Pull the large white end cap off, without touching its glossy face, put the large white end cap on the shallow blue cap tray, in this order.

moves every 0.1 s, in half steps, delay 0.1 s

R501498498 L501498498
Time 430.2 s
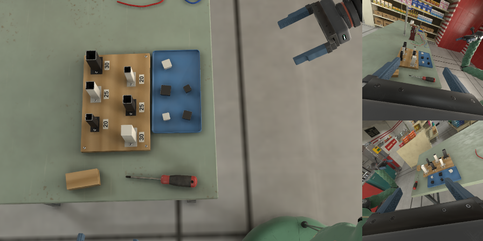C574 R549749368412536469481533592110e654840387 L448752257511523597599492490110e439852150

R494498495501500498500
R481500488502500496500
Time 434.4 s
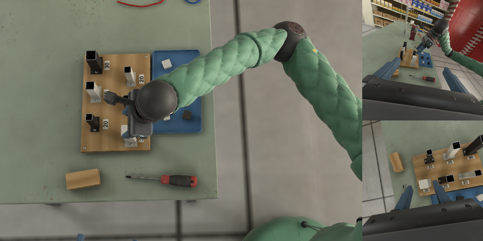C574 R449786328456590499497500600052e562800391 L448752256511523597599492490110e439851150

R491544500
R493542501
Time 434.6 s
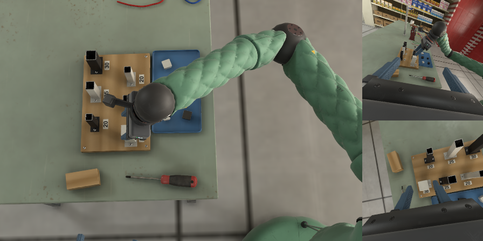C574 R448791328456590499497500600052e562802391 L448752256511523597599492490110e439851150

R497534501
R500522500
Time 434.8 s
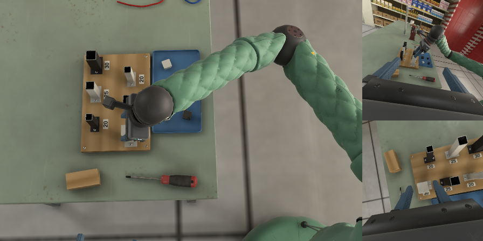C574 R447795328456590499497500600052e563804391 L448752256511523597599492490110e439851150

R503510499
R503504499
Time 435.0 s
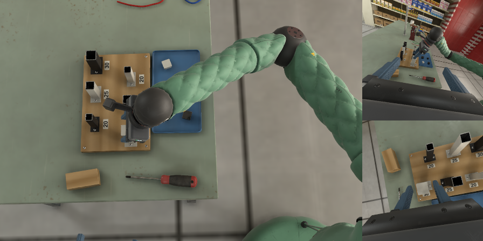C574 R447797328456590499497500600052e564805391 L448752256511523597599492490110e439851150

hold
hold
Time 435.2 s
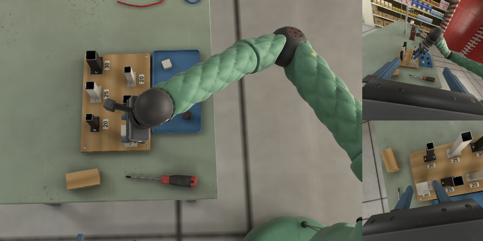C574 R447797328456590499497500600052e564806391 L448752256511523597599492490110e439851150

hold
R502496501500502500460
R502496501500502500460
R503496499500500500460
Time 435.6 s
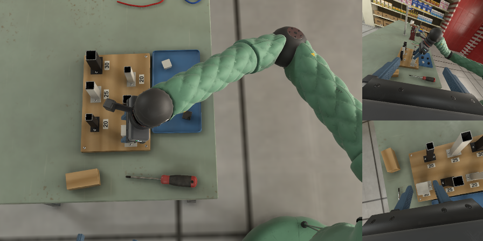C574 R447797328456590499498500600052e564806391 L448752256511523597599492490110e439851150

R504496500500500500463
hold
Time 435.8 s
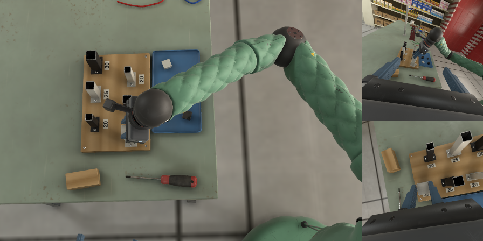C574 R447797327456590499498500600029e563805391 L448752256511523597599492490110e439851150

R504498502502500501500
R504496502
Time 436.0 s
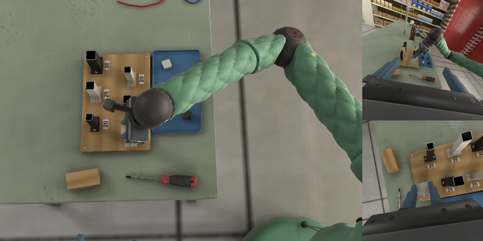C574 R447797327456590499498500600029e563806391 L448752256511523597599492490110e439851150

R504492502
R504486502500500500500
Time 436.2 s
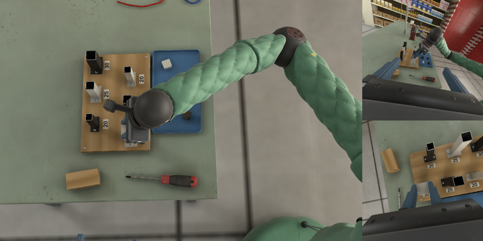C574 R447797327456590499498500600029e563805391 L448752256511523597599492490110e439851150

R504482502
R504476502
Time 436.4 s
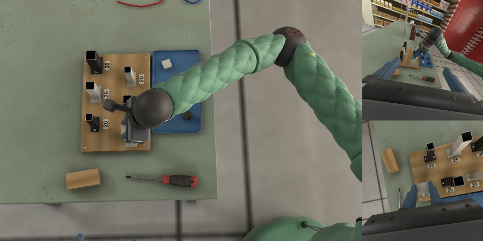C574 R447797327456590499498500600029e563805391 L448752256512523597599492490110e439851150

R504472502
R504466502
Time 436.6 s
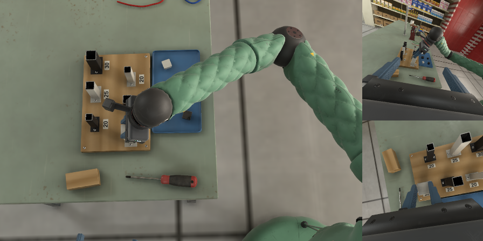C574 R447794327456590499498500600029e563804391 L448752256511523597599492490110e439851150

R504466502
R502468501
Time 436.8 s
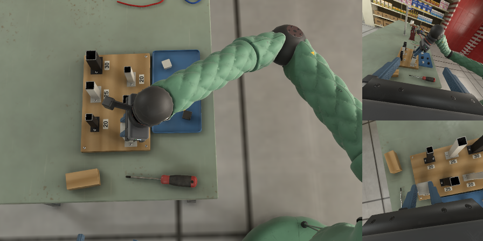C574 R447791328455590500498499600029e562802391 L448752256511523597599492490110e439851150

R502472501
R502480501
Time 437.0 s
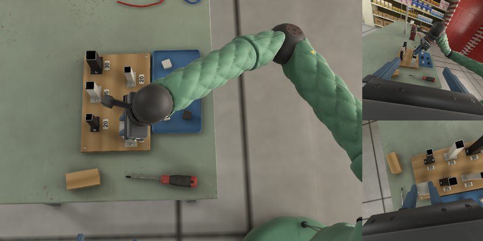C574 R447788328456590499498500600029e561800391 L448752256511523597599492490110e439851150

hold
hold
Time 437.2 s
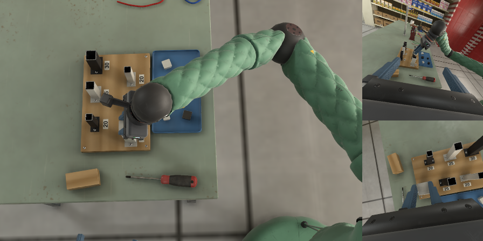C574 R447787328456590499498499600029e561799391 L448752256511523597599492490110e439851150

hold
R512496511
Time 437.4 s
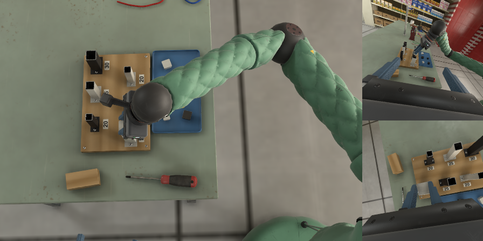C574 R447787328456590499498500600029e561799391 L448752256511523597599492490110e439851150

R521494524
R536494545
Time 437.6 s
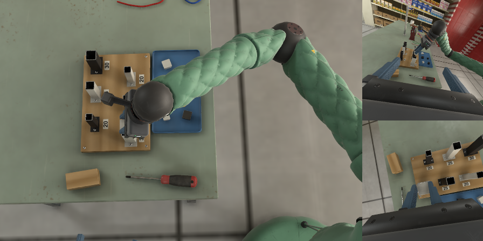C574 R449787330456590500498499600029e563800392 L448752256512523597599492490110e439851150

R547496562
R558500576e573516528
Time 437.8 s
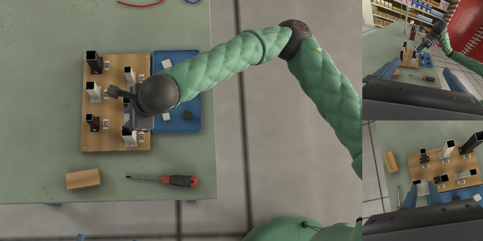C574 R453787336455590499498500600029e570800395 L448752256512523597599492490110e439851150

R560506580e577520525
R561512583
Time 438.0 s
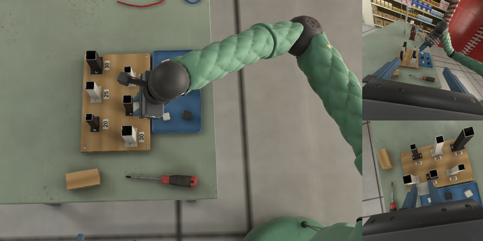C574 R459788345455589499498500600029e578802398 L448752256511523597599492490110e439851150

R562516581
R562520581
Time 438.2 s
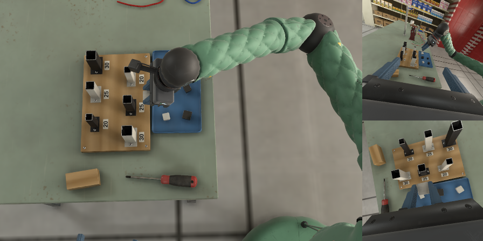C574 R466789353455590499498500600029e588803401 L448752256511523597599492490110e439852149

R560528580
R558536576
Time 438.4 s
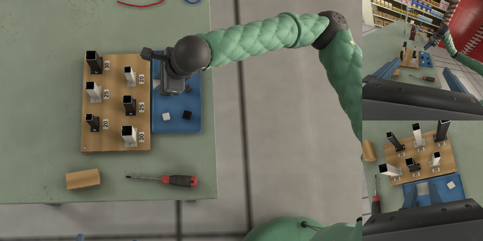C574 R472792362455590499498500600029e598805403 L448752256511523597599492490110e439852149

R555544573
R552550566
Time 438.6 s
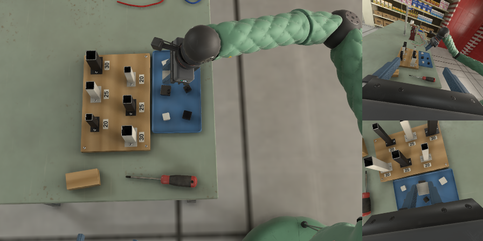C574 R477797369455590499498500600029e607807404 L448752256511523597599492490110e439852149

R546554559
R536552548
